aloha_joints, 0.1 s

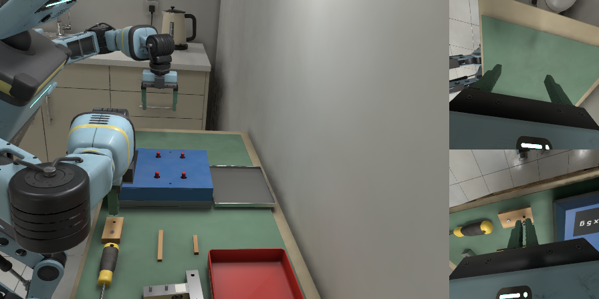R joints 121 47 -92 136 -92 88 -91, 357 -170 867, 0 0 -100, 1 100 0, 8. L joints 129 66 -89 116 -83 96 -40, 453 324 940, 1 0 -100, 100 -1 1, 90. Torso joints 355. Base. Camera 463 -920 1393, 17 89 -43, 99 -14 9
[2.259, 1.145, -1.555, 2.027, -1.450, 1.672, -0.693, 0.82, 2.105, 0.826, -1.608, 2.378, -1.600, 1.544, -1.580, 0.07, 0.355, 0.000, 0.000, 0.000]

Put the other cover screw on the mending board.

[2.259, 1.145, -1.555, 2.027, -1.450, 1.673, -0.693, 0.82, 2.100, 0.826, -1.611, 2.374, -1.606, 1.542, -1.584, 0.00, 0.355, 0.000, 0.000, 0.000]
